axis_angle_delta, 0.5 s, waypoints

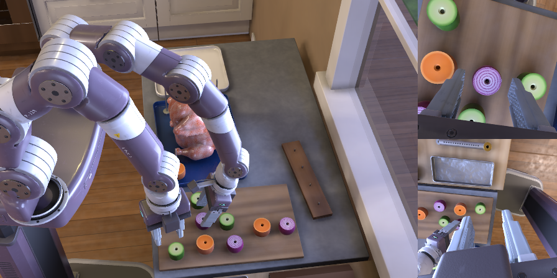R 335 -204 1134, 0 0 -100, -89 -45 0, 40. L 397 27 872, -36 -9 -93, -24 97 0, 59. Base. Camera 465 -837 2195, -4 65 -76, 100 7 0

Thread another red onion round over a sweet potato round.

right position: 0.0 0.0 0.0
left position: 0.0 0.2 -3.9; rotation: -0.48 0.85 0.21 0.4
base: 0.0 0.0 0.0
